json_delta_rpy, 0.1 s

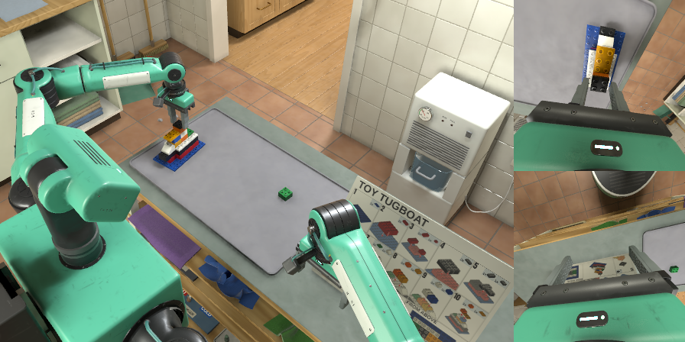R 406 -276 255, 0 0 -100, 0 100 0, 110. L 591 473 127, 0 0 -100, -20 98 0, 40. Base. Camera -73 -566 1158, 48 50 -72, 72 -69 1

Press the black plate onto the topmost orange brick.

{"left": {"grip": 0.42}}
